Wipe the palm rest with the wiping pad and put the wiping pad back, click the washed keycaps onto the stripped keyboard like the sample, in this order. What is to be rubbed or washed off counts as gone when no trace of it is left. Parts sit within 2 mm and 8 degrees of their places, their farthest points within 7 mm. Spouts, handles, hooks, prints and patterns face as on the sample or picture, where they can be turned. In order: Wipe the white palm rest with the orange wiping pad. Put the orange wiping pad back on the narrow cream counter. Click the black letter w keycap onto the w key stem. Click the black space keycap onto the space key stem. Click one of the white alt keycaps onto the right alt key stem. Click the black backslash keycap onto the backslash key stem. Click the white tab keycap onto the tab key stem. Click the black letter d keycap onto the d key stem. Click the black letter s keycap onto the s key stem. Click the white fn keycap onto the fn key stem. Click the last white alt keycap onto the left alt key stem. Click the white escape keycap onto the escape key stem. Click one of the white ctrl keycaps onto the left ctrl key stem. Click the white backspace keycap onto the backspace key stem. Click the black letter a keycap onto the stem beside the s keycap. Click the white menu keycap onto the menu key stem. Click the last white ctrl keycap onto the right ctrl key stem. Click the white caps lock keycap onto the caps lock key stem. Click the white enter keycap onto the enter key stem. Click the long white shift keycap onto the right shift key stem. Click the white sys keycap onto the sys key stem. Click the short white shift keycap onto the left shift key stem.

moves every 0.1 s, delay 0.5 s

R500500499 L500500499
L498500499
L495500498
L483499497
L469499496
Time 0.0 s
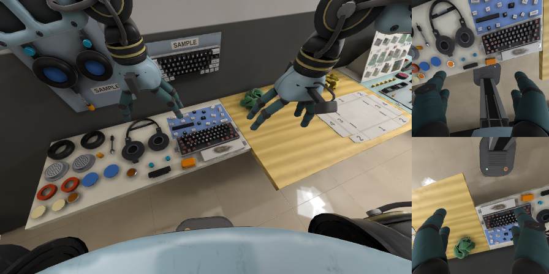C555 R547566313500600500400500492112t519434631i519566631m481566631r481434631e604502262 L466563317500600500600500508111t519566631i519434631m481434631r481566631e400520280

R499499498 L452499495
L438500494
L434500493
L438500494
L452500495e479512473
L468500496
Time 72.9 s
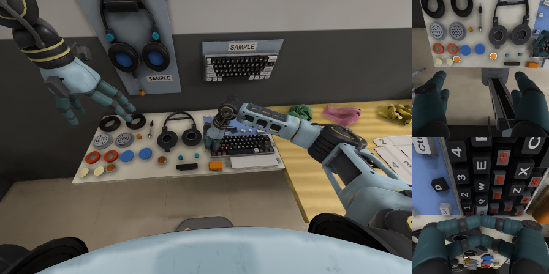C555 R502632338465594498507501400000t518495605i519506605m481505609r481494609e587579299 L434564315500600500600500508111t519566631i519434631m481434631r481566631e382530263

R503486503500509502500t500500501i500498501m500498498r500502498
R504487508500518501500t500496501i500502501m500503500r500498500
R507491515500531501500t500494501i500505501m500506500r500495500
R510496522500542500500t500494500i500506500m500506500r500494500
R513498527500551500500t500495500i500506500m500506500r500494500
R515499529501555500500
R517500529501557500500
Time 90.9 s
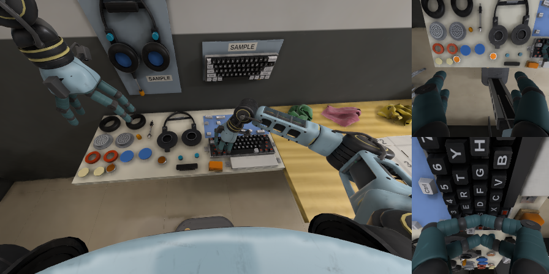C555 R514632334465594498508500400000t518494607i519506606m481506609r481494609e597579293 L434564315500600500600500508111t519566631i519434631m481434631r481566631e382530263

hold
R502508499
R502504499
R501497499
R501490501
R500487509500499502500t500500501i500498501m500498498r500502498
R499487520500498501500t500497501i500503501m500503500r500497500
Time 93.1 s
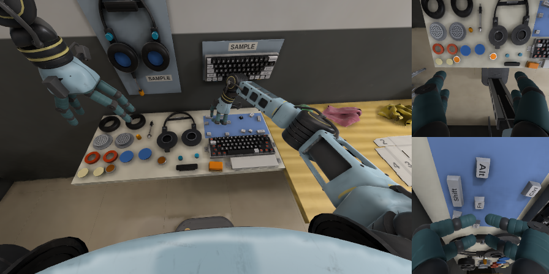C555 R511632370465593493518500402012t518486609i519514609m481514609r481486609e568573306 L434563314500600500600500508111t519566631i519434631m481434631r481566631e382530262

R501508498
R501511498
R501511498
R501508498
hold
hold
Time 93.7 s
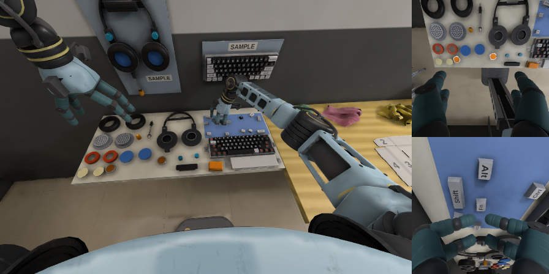C555 R511633370465593494518500402012t518486609i519514609m481514609r481486609e567573306 L434563314500600500600500508111t519566631i519434631m481434631r481566631e382530262

Rt500505500i500495500m500495500r500505500
hold
Rt500505500i500495500m500495500r500505500
Rt500505500i500495500m500495500r500505500
Rt500500499i500500499m500495500r500505500
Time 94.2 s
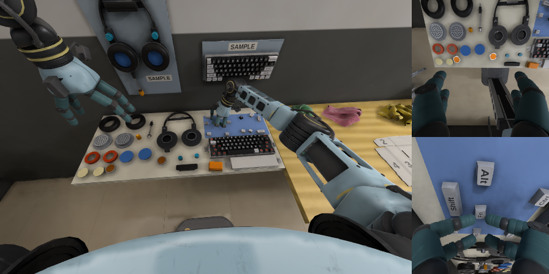C555 R512636370465593494518500402012t518486609i519514609m481514609r481486609e567574306 L434563314500600500600500508111t519566631i519434631m481434631r481566631e382530262

Rt500500499i500500499m500495500r500505500
Rt500503498i500496497m500499499r500501499
Rt500504498i500494497m500498497r500502497
hold
R500498498
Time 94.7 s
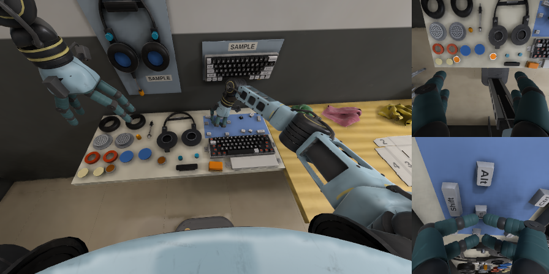C555 R512636370465593494518500402005t518491610i519511610m481508609r481492609e567574306 L434563314500600500600500508111t519566631i519434631m481434631r481566631e382530262

R500495499
R500490499
R501487499
R501489498
hold
hold
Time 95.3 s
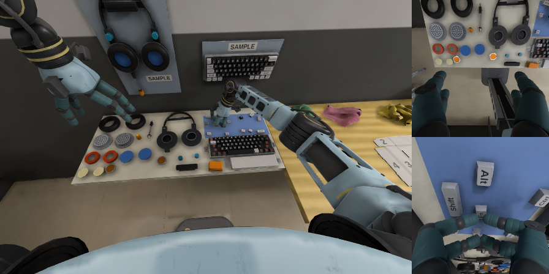C555 R511636370465593494518500402005t518491610i519511610m481506608r481494608e567574306 L434564314500600500600500508111t519566631i519434631m481434631r481566631e382530262

hold
R501499499
hold
R502498498
R505497495
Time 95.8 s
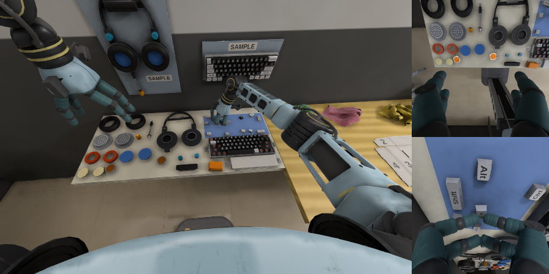C555 R511633370465593494518500402005t518491610i519511610m481506608r481494608e568573306 L434563314500600500600500508111t519566631i519434631m481434631r481566631e382530262

R515495488
R528492478500501500500
R543489468500502500500
R554486459500502500500
R562487453499503500500
R565491450499503500500
R566496449499503501500
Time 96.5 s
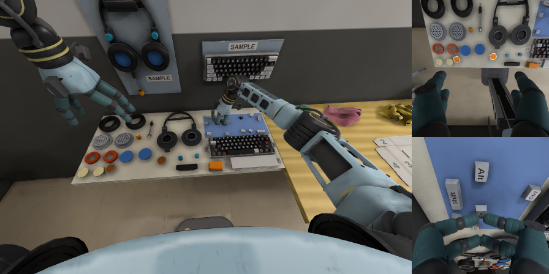C555 R514632368465593494517500402005t518491610i519511610m481506608r481494608e575574304 L434564314500600500600500508111t519566631i519434631m481434631r481566631e382530262

R566498449
R565499449499502500500
R564499450498502500500
R557500455498502500500
R546501464499502500500
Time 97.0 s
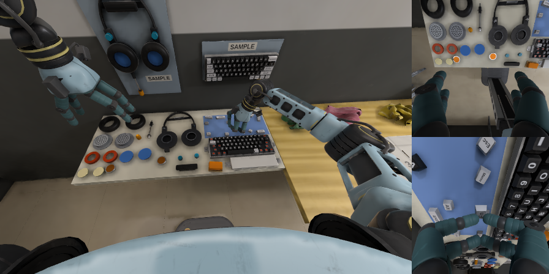C555 R536627352465594496513501401005t518491610i519511610m481506608r481494608e603573289 L434563314500600500600500508111t519566631i519434631m481434631r481566631e382530262

R531502475
R518502486i500494495
R508503493
R503505497
R501507498
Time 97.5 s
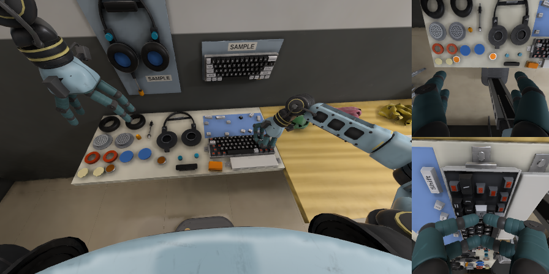C555 R561627333464593497510501400005t518491610i519511610m481506608r481494608e621563268 L434563315500600500600500508111t519566631i519434631m481434631r481566631e382530263

R500508499
R500507499t500501499i500497497m500499499r500501499
Rt500501500i500500501m500501500r500500499
Rt500497500i500503500m500502500r500498500
Rt500496500i500504500m500503500r500496500
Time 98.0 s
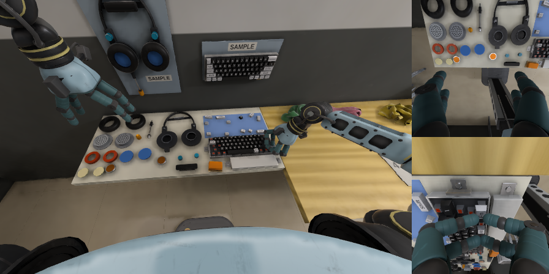C555 R568629328464593497509500400005t518491610i519511610m481506608r481494608e623561264 L434564315500600500600500508111t519566631i519434631m481434631r481566631e382530263

Ri500503500m500504500r500496500
Ri500500499
R500497498m500503501r500498501
R499493498r500498501
R499492498i500499500
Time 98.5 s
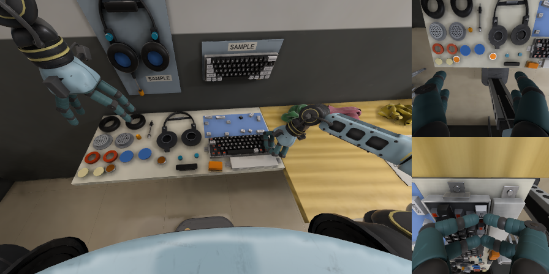C555 R568631328464593497509500400005t518491610i519512610m481508608r481493608e623561264 L434563315500600500600500508111t519566631i519434631m481434631r481566631e382530263

Ri500499500
Rt500505500i500495500m500495500r500504501
Ri500495500
Rt500505500i500495500m500495500r500505500
Rt500505500i500495500m500495500r500505500
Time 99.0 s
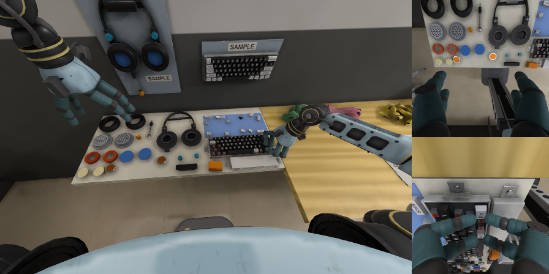C555 R568630328464593497509500400011t518487609i519514609m481512609r481488608e623561264 L434563315500600500600500508111t519566631i519434631m481434631r481566631e382530263

R500501499t500503500i500497500m500498500r500503500
R500503499t500502498i500497498m500497498r500503498
R500507499t500502498i500497498m500497498r500503498
R499509499
R499511499r500503498
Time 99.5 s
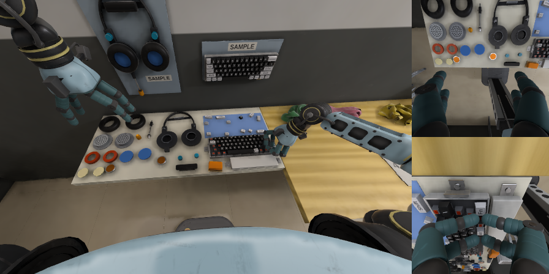C555 R568629328464593497509500400001t518492609i519509609m481508609r481492609e623561264 L434563315500600500600500508111t519566631i519434631m481434631r481566631e382530262

R500513499t500502499i500497499m500496498r500504498
R500514499i500496499m500495497r500505497
Ri500497500
R500512499t500502501
hold
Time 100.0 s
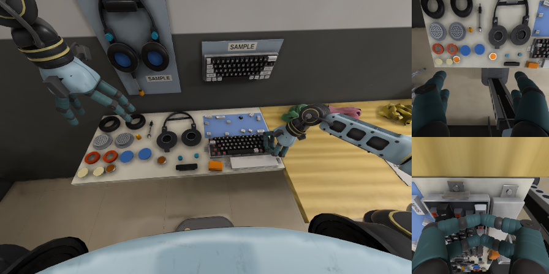C555 R567631328464593497509500400000t518494608i519506608m481506609r481493609e623562264 L434563315500600500600500508111t519566631i519434631m481434631r481566631e382530263

hold
hold
R501507498
R501502499
R500494499
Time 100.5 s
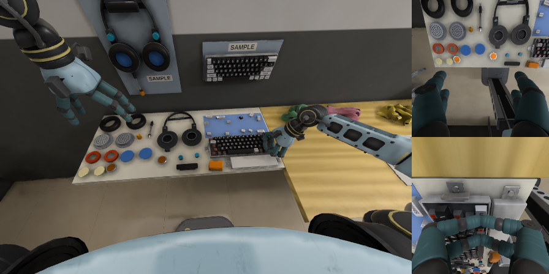C555 R568632329466594498509501400000t518495605i519506605m481506609r481494609e623562266 L434564315500600500600500508111t519566631i519434631m481434631r481566631e383530264

R497487502m500496497
R489486511t500500501i500498501m500498498r500502498
R478488521t500496500i500502500m500503499r500497499
R464493535t500494501i500505501m500506500r500495500
R453496547i500506500m500506500r500494500e465526551
R446498555t500495500i500506500m500506500r500494500e455524558
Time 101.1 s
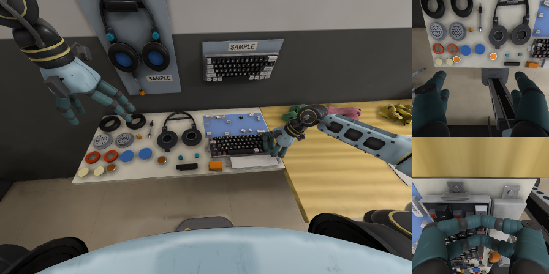C555 R567631328466594497509500400000t518495608i519507607m481506609r481494609e623562265 L434564315500600500600500508111t519566631i519434631m481434631r481566631e382530263

R442499559i500504500m500504500r500496500
R441499559
R441498558t500499500
R445499554
R451501548
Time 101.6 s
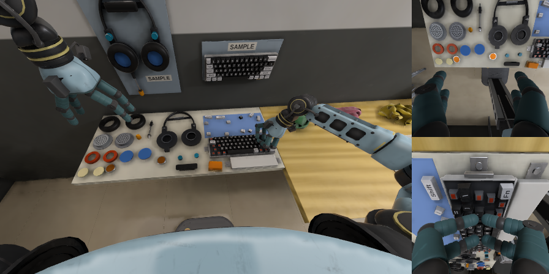C555 R556628340464593496509500400006t518489609i519511609m481511609r481489609e613570280 L434563315500600500600500508111t519566631i519434631m481434631r481566631e382530263

R464506535
R477510522
R489510510
R497508504
hold
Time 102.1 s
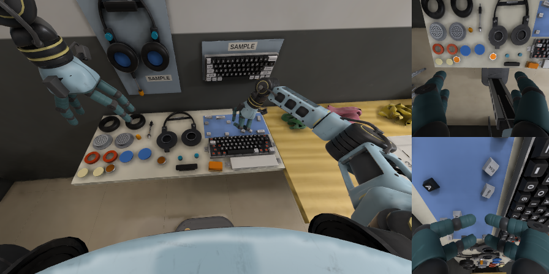C555 R533628364464593495509499400012t518486609i519514609m481514609r481486609e587573300 L434563314500600500600500508111t519566631i519434631m481434631r481566631e382529262

hold
hold
R500500499
hold
hold
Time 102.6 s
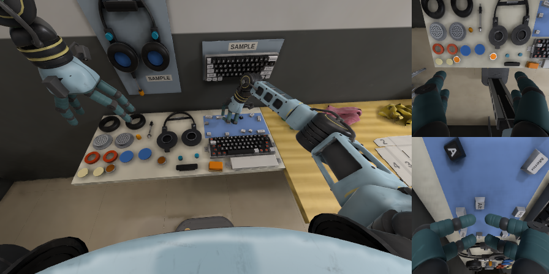C555 R525631372464593496509500400012t518486609i519514609m481514609r481486609e577573304 L434563314500600500600500508111t519566631i519434631m481434631r481566631e382529262

R500504499
R500509498
R500512498
R501512498
R501509499
hold
